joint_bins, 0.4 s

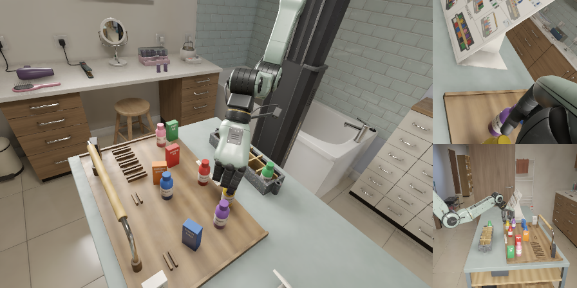R joints -25 22 88 8 -74 -13, 636 310 98, 0 0 -100, 78 62 0, 19, tips 19 30 148, 20 83 150, 8 52 90, -14 48 80. Torso joints 774. Base. Camera 966 550 527, -57 -55 -61, -75 65 12

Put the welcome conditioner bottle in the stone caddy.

128 128 128 128 128 128 28 128 131 128 128 124 128 128 128 128 128 128 128 128 128 128 128
